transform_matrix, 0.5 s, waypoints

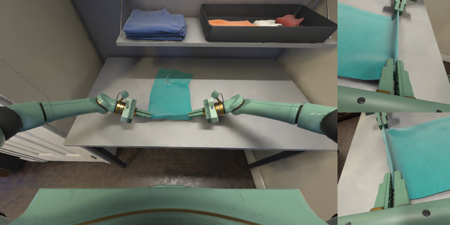R 470 -111 46, 3 90 -43, 100 -4 -2, 5. L 465 103 46, -2 -90 -43, -100 1 4, 5. Base. Head 0 56. Camera 136 0 563, 56 0 -83, 0 -100 0
right matrix: 0.040 0.999 0.027 0.470 0.426 -0.041 0.904 -0.111 0.904 -0.024 -0.427 0.046; gripper: 0.005
left matrix: 0.032 -0.999 -0.023 0.465 -0.426 0.007 -0.904 0.103 0.904 0.039 -0.426 0.046; gripper: 0.005
base: 0.000 0.000 0.000
head: 0.002 0.979

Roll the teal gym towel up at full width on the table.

right matrix: 0.248 0.969 0.025 0.470 0.229 -0.084 0.970 -0.112 0.941 -0.234 -0.243 0.080; gripper: 0.000
left matrix: 0.246 -0.969 -0.024 0.468 -0.245 -0.038 -0.969 0.105 0.938 0.244 -0.247 0.080; gripper: 0.000
head: 0.004 0.979
